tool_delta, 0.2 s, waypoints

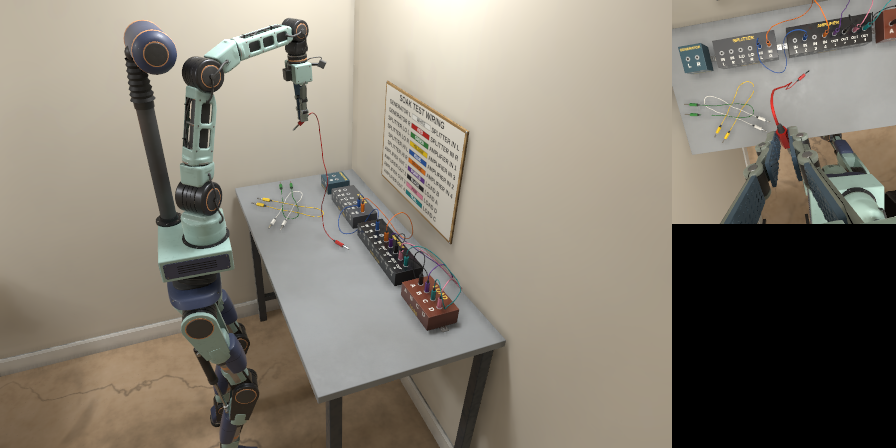R -118 577 1619, 5 100 2, 44 0 -90, 14. Base. Camera 1098, 0 54 84, 100 0 0

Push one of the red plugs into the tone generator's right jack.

R528463546501514500494 B500500500
